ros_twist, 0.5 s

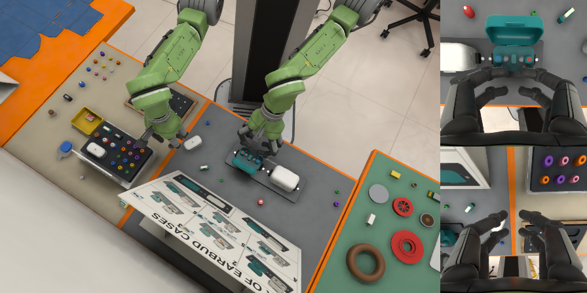R 445 -281 88, 0 0 -100, -43 -90 0, 18, tips 18 -17 146, 18 17 146, -18 16 147, -18 -17 147. L 433 -30 50, 28 -14 -95, -43 -90 0, 16, tips 18 16 130, 18 -16 131, -18 -16 131, -18 16 131. Base. Camera 741 -102 853, -35 -4 -94, -11 99 0

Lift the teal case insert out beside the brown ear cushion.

right_twist: {linear: {x: -0.001, y: 0.000, z: 0.000}, angular: {x: 0.00, y: 0.00, z: 0.00}}
right_gripper: {position: 0.017}
right_thumb: {thumb_x: 0.000, thumb_y: 0.000, thumb_z: 0.000}
right_index: {index_x: 0.000, index_y: 0.000, index_z: 0.000}
right_middle: {middle_x: 0.000, middle_y: 0.000, middle_z: 0.000}
right_ring: {ring_x: 0.000, ring_y: 0.000, ring_z: 0.000}
left_twist: {linear: {x: 0.012, y: -0.006, z: -0.035}, angular: {x: 0.00, y: 0.00, z: 0.00}}
left_gripper: {position: 0.014}
left_thumb: {thumb_x: 0.000, thumb_y: -0.003, thumb_z: 0.000}
left_index: {index_x: 0.000, index_y: 0.002, index_z: 0.000}
left_middle: {middle_x: 0.000, middle_y: 0.002, middle_z: 0.000}
left_ring: {ring_x: 0.000, ring_y: -0.002, ring_z: -0.001}
cmd_vel: {linear: {x: 0.000, y: 0.000}, angular: {z: 0.000}}
